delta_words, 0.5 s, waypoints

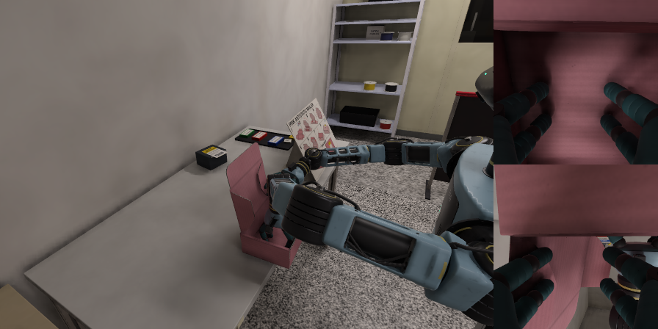R 72 564 814, -73 26 -63, 65 -1 -76, 47, tips 19 -30 130, 19 34 131, -19 34 131, -19 -31 131. L 72 664 680, 0 100 0, -89 0 46, 52, tips 19 35 131, 19 -34 131, -19 -33 131, -19 34 131. Base. Camera 1501, -2 48 88, 100 5 0

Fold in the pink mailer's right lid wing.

R right 84 down 1 away 2 tipaway 0 open 9t499493501i500500500m500500500r500496501 L down 11 near 1 tipaway 0 close 1t500498500i500498501m500498502r500499500
